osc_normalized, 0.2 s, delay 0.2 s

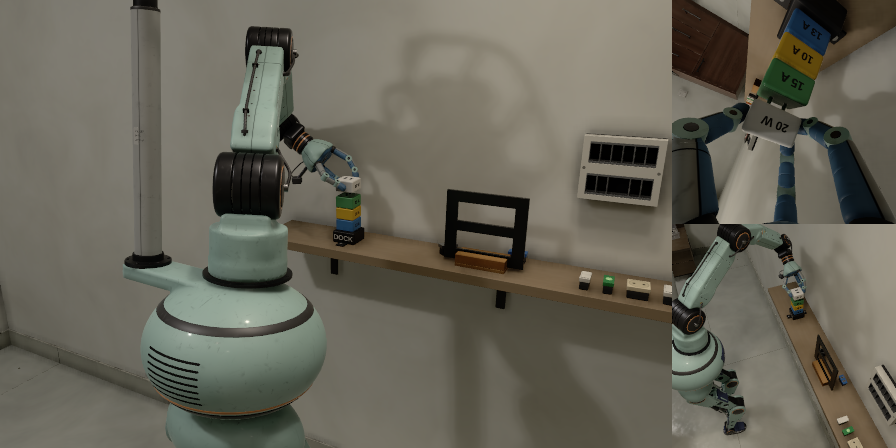R 515 97 165, 13 -81 -57, 99 10 9, 40, tips 0 -50 146, 12 12 147, -12 12 148. Base. Camera -827 -667 533, 82 49 -30, 51 -86 -1

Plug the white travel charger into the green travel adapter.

[0.000, 0.000, -0.006, 0.000, 0.000, 0.000, 0.65, 0.000, 0.000, 0.000, 0.000, 0.000, 0.000, 0.000, 0.000, 0.000, 0.000, 0.000, 0.000]
